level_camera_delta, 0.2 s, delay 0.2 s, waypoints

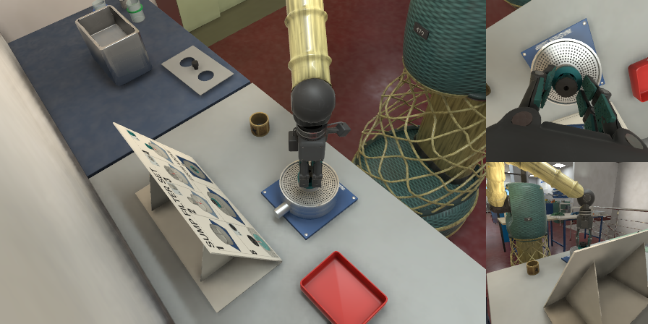R 77 758 547, 0 100 -1, -8 -1 -100, 50. Camera 875, -9 79 61, 99 11 0

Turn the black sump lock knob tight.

R500500500499412501500
